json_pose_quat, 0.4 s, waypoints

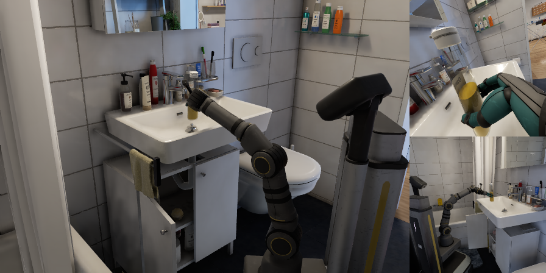R 386 -392 602, 59 -68 -43, -76 -66 -1, 41, tips 13 11 105, 18 64 105, 3 65 105. Camera 256 942 981, 6 -93 -36, -100 -7 0
{"arm": {"position": [0.386, -0.392, 0.602], "rotation": [0.220, 0.768, -0.352, 0.488], "gripper": 0.041, "thumb": [0.013, 0.011, 0.105], "index": [0.018, 0.064, 0.105], "middle": [0.003, 0.065, 0.105]}}

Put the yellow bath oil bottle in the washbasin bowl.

{"arm": {"position": [0.426, -0.458, 0.538], "rotation": [0.153, 0.775, -0.356, 0.499], "gripper": 0.026, "thumb": [0.016, 0.040, 0.097], "index": [0.016, 0.044, 0.100], "middle": [0.003, 0.053, 0.102]}}
